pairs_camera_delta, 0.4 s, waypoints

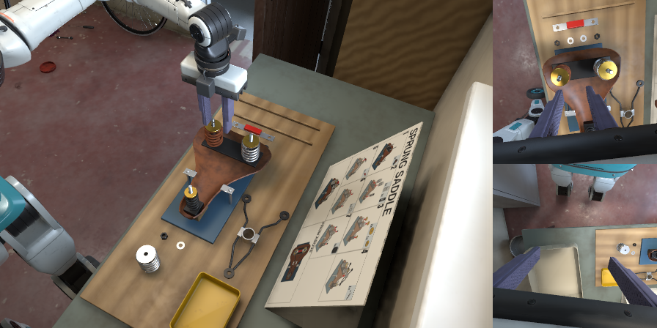R -396 143 479, -2 58 81, 61 -64 47, 128. L -67 -96 903, -1 58 81, 89 37 -25, 42. Base. Camera 870, 2 -58 -81

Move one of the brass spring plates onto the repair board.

R: position x=+0 y=+0 z=+0 rotation rx=-0.1 ry=+0.0 rz=+0.0 | L: position x=-13 y=-28 z=+24 rotation rx=+0.1 ry=-0.2 rz=+0.2 | base forward=+0 left=+0 turn_left=+0.0
